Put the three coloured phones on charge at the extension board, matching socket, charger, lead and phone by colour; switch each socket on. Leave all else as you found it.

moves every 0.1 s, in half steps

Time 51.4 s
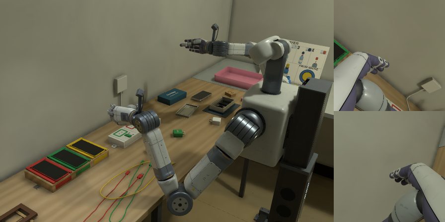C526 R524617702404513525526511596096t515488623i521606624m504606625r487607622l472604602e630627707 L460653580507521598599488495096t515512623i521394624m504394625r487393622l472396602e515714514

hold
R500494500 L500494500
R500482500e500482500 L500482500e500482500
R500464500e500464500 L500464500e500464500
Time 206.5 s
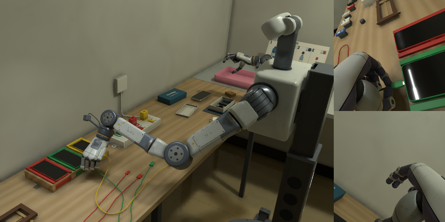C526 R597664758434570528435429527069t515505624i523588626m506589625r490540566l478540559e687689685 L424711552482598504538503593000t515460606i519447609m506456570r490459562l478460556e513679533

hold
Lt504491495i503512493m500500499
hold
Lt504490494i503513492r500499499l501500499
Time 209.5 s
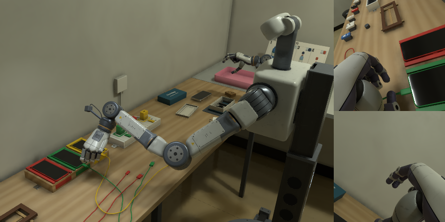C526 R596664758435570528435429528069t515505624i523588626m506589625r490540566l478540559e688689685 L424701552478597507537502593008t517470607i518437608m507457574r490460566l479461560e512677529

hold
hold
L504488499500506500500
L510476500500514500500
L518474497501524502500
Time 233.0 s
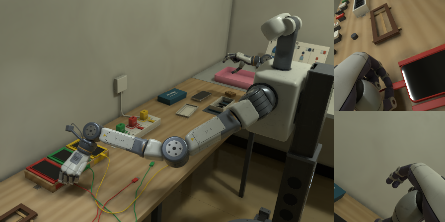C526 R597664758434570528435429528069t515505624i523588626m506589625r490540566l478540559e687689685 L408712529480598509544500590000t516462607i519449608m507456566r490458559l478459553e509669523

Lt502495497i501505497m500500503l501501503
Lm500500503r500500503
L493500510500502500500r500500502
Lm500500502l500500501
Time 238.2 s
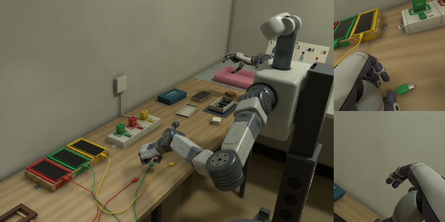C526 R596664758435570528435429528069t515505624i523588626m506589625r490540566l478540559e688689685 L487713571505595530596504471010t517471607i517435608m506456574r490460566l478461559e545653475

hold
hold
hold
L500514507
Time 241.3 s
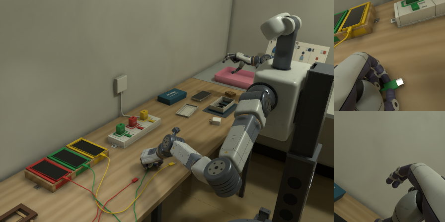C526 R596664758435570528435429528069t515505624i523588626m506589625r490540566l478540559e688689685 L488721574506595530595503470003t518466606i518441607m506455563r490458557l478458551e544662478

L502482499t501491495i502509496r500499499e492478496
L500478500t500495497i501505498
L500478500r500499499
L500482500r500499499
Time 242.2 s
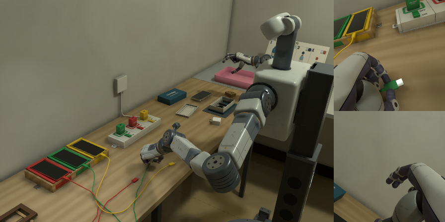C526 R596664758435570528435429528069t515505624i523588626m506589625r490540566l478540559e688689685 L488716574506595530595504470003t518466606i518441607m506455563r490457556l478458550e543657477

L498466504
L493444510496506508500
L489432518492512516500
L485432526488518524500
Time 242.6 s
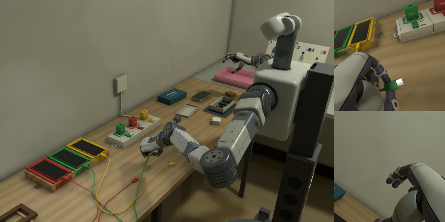C526 R596664758435570528435429528069t515505624i523588626m506589625r490540566l478540559e687689685 L487706576502596528594507467003t518466606i518441607m506455563r490457556l478458550e539651477

L480438533486522528500
L475448536484524529500
L475456539484524529500
L475466539486524531500
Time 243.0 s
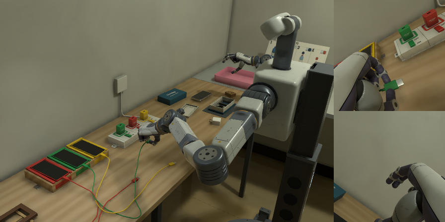C526 R596664758435570528435429528069t515505624i523588626m506589625r490540566l478540559e688689685 L482695582487597519585521452003t518466606i518441607m506455563r490457556l478458550e534654481

L475470539486524531500
L475474539486524531500
L473478540486524531500
L473482540486524531500
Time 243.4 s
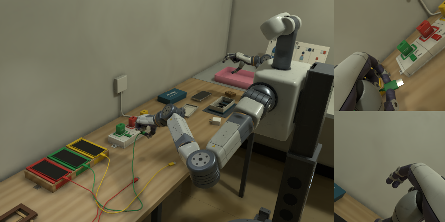C526 R596664758435570528435429528069t515505624i523588626m506589625r490540566l478540559e688689685 L476690590469594513570532436003t518466606i518441607m506455563r490457556l478458550e530662488

L473482540486524531500
L475486539484524529500
L475488539484524529500
L473490540486524531500
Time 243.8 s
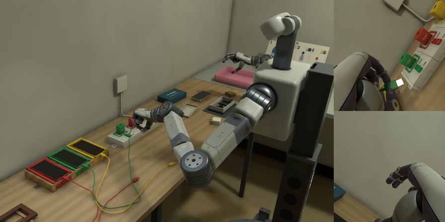C526 R596664758435570528435429528069t515505624i523588626m506589625r490540566l478540559e688689685 L470687598452587510551537422003t518466606i518441607m506455563r490457556l478458550e526667495

L473492538487524530500t501494496i501505498
L473494538487524530500
L473496538486524531500
L472498539486524531500i500505499
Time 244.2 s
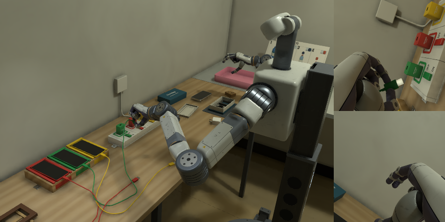C526 R596664758435570528435429528069t515505624i523588626m506589625r490540566l478540559e688689685 L464685606437577511530537412003t518466606i519441607m506455563r490457556l478458550e522669500

L473498538484524529500
L473500538484524529500i501505498
L472502536486524531500
L474506535487524530500t500494496
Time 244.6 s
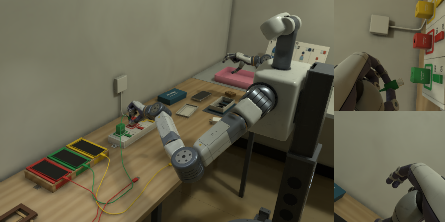C526 R596664758435570528435429528069t515505624i523588626m506589625r490540566l478540559e688689685 L458684613424564515507531405003t518466606i518441608m506455563r490457556l478458550e519669505

L474506535486524531500
L474508535484524529500
L473510533484524529500
L474514532486524531500
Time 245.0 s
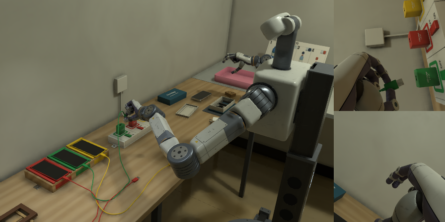C526 R596664758435570528435429528069t515505624i523588626m506589625r490540566l478540559e688689685 L452685621416549522486521403003t518466606i519441608m506455563r490457556l478458550e516668509

L476516531486524531500
L478520527486524528500
L480522523486522525500
L486526515490516520500
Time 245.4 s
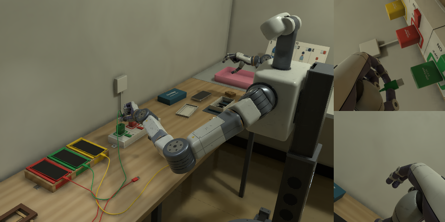C526 R596664758435570528435429528069t515505624i523588626m506589625r490540566l478540559e688689685 L448688626412534532468507406003t518466606i519441608m506455563r490457556l478458550e512665512

L493524510494510515500
L498516504498506507500
hold
hold
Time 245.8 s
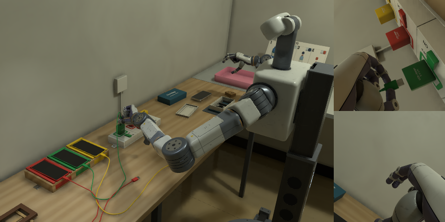C526 R596664758435570528435429528069t515505624i523588626m506589625r490540566l478540559e688689685 L447691628411529536463502407003t518466606i519441608m506455563r490457556l478458550e512666514

L500502500499500498500
hold
hold
hold
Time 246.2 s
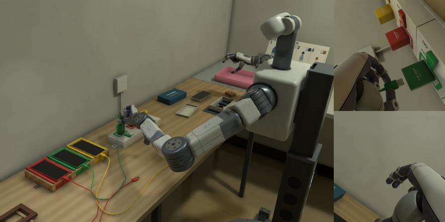C526 R596664758435570528435429528069t515505624i523588626m506589625r490540566l478540559e687689685 L447692628412530536463502407003t518466606i519441608m506455563r490457556l478458550e511665514

L499500498503502500500
L500502497504506502500
L500506497
L500506500
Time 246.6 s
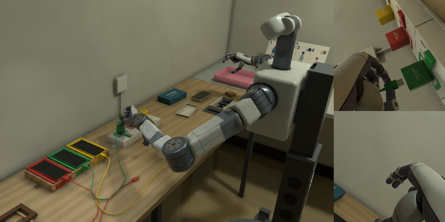C526 R596664758435570528435429528069t515505624i523588626m506589625r490540566l478540559e687689685 L447692628412529539460503408003t518466606i519441608m506455563r490457556l478458550e511665513

L501504502502502499500
hold
L500500500
hold
hold
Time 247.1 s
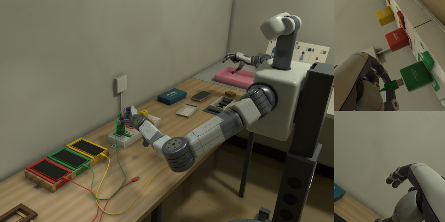C526 R596664758435570528435429528069t515505624i523588626m506589625r490540566l478540559e687689685 L447693628413529540460504409003t518466606i519441608m506455563r490457556l478458550e511665513

hold
L499502498
hold
L499504498
L500506500
L500508500
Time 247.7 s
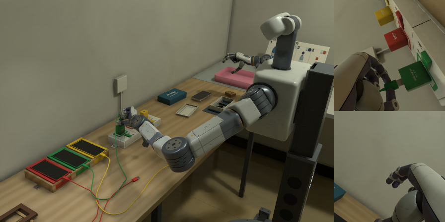C526 R596664758435570528435429528069t515505624i523588626m506589625r490540566l478540559e687689685 L447693628413529540460504409003t518466606i519441608m506455563r490457556l478458550e512665513

hold
L500506500t502494496
Lt502492495i501507497
Lt502491495i501508497
Lt502490494i501510496
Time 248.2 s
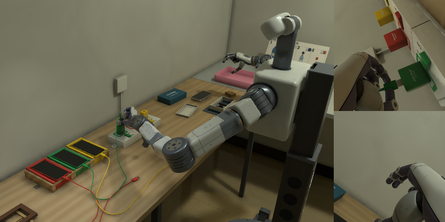C526 R596664758435570528435429528069t515505624i523588626m506589625r490540566l478540559e687689685 L447693628413529540460504409003t517466605i518440608m506455563r490457556l478458550e512665513

L500504500t503488493i502512495
L500500500t503487492i502512494
L500498500
hold
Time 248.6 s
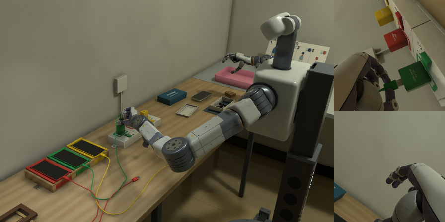C526 R596664758435570528435429528069t515505624i523588626m506589625r490540566l478540559e687689685 L447693628413529540460504409003t518466606i518441608m506455563r490457556l478458550e512665513

L500498500t502491494i501508496
Lt502494496i501504498
hold
Lt501494496i501504499
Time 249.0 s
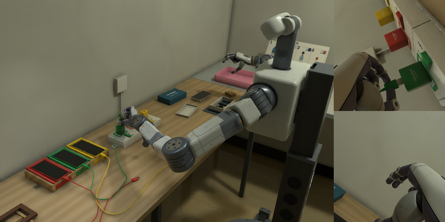C526 R596664758435570528435429528069t515505624i523588626m506589625r490540566l478540559e688689685 L447693628413529540460504409003t519466606i518440608m506455563r490457556l478458550e512665513

hold
hold
hold
hold
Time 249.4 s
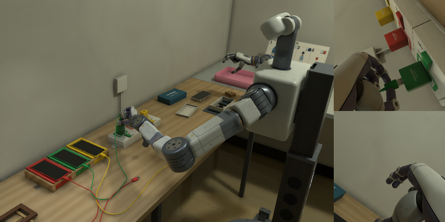C526 R596664758435570528435429528069t515505624i523588626m506589625r490540566l478540559e688689685 L447693628413529540460504409003t519466605i519440608m506455563r490457556l478458550e512665513

L498502501
hold
L500504500
L500506500
